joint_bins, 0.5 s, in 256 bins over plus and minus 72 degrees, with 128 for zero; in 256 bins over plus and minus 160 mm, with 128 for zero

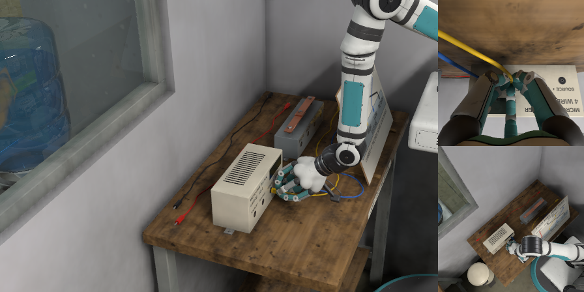R joints -44 49 130 44 -47 -37, 482 238 49, 73 1 -68, 54 60 59, 7, tips 0 -11 147, 11 -1 146, 7 8 146, -8 10 146, -8 -4 145. Torso joints 756. Base. Camera -11 1611 1069, 38 -77 -51, -91 -42 -5

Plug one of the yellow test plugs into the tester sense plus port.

129 128 127 128 129 127 44 128 128 128 128 128 128 128 128 128 128 128 128 128 128 128 128 128 128 128
